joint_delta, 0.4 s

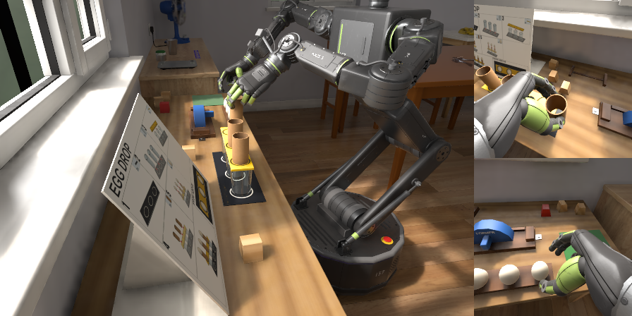R joints 23 100 -52 129 24 -34 124, 412 -374 88, 33 42 -84, 79 -62 0, 59, tips 15 10 124, 24 84 125, 6 83 125, -10 40 66, -21 39 60. L joints 75 33 -75 112 37 -80 114, 545 41 174, 24 -49 -83, -89 -46 1, 36, tips 15 -20 125, 24 -71 125, 7 -71 126, -10 -41 59, -21 -41 54. Torso joints 306. Base. Camera 898 934 482, -32 -82 -46, -93 37 -1

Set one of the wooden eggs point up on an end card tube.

R500499500500500499499501t500499500i500501500r500501500l501500500 L508508495450485479533485t501494499i500503500m500503499r499500500l500500500 B500500500
